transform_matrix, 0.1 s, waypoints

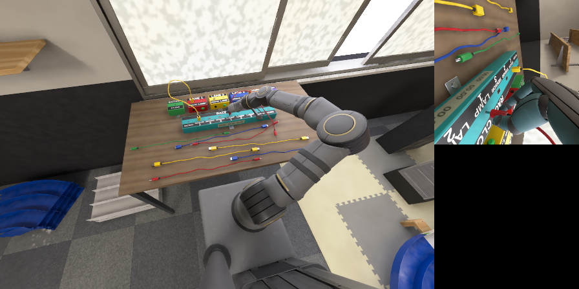R 529 -42 76, 57 3 -82, 1 100 4, 2, tips 13 28 105, 13 49 106, 6 37 55. Base. Camera 7 143 627, 52 -11 -85, -21 -98 0
matrix: -0.823 0.007 0.569 0.529 0.029 0.999 0.030 -0.042 -0.568 0.041 -0.822 0.076; gripper: 0.002; thumb: 0.013 0.028 0.105; index: 0.013 0.049 0.106; middle: 0.006 0.037 0.055
base: 0.000 0.000 0.000

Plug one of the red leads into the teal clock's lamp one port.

matrix: -0.823 0.007 0.568 0.530 0.028 0.999 0.030 -0.042 -0.568 0.040 -0.822 0.073; gripper: 0.000; thumb: 0.014 0.037 0.102; index: 0.015 0.040 0.103
base: 0.000 0.001 0.000
